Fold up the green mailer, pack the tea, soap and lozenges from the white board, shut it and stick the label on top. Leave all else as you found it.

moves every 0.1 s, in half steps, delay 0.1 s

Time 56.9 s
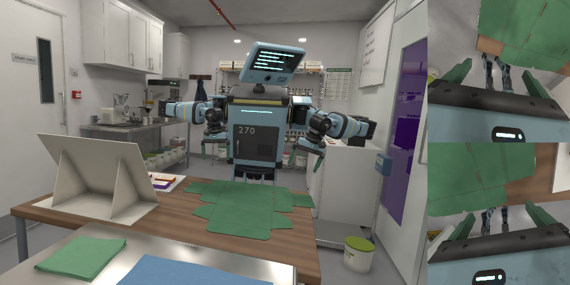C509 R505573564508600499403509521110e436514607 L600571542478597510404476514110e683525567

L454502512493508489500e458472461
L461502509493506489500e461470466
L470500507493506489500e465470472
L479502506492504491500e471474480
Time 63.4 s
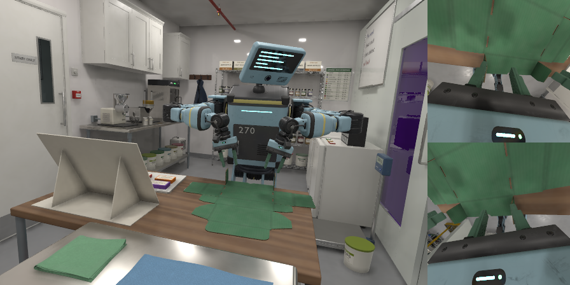C509 R519577547524597494405525521050e445518596 L570575535477597505405476521050e657518550

R442516420503500511500 L523520402497500489500
R440514420502500513500 L523518402495500488500
R441518422503500511500 L523518404495500488500
R444528425501500511500 L521528410497500489500
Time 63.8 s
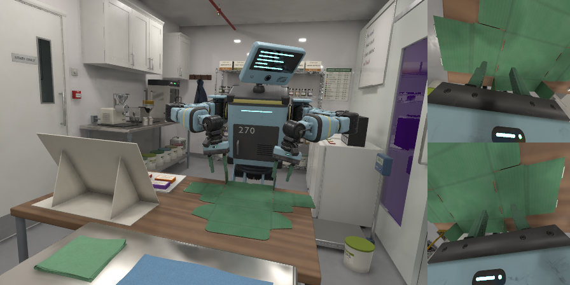C509 R506580529515599497404516522050e451519591 L574579514485599504404484522050e649519548

R449540429501500511500 L517540415497500489500e447512487
R462554443 L513554433496500492500e452518491
R475560460499500504500 L509560452497500495500
R488540479499500504500 L504540476
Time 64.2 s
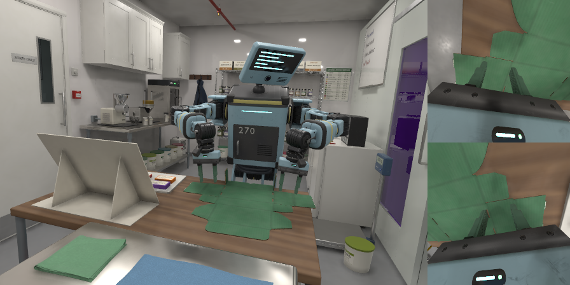C509 R496590516510599498403510522050e459524586 L578588497491600503403491522050e639523546

L500516494
hold
hold
R500522494 L497522497498500499500
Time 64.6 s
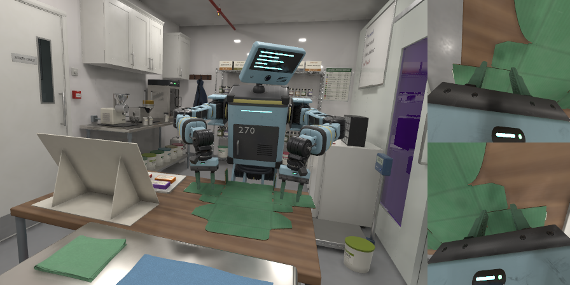C509 R495593514509600498403509522050e460525585 L578592495492600502403492522050e638524546

R501542490500502500500 L494542494
R501544492e513518494 L496544494
R499532496e508510496 L497530497
R500516500 L500518500
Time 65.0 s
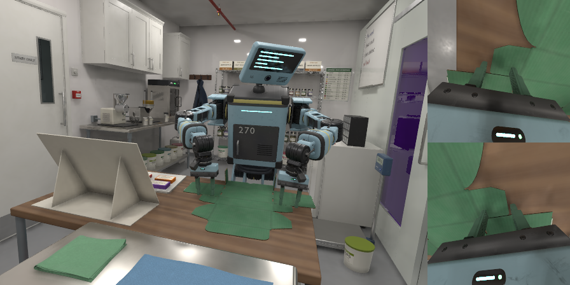C509 R495601513508600498403509522050e463529584 L577599494492600502403492522050e635529546

hold
hold
R506502500 L495506503
R513500498 L488502505
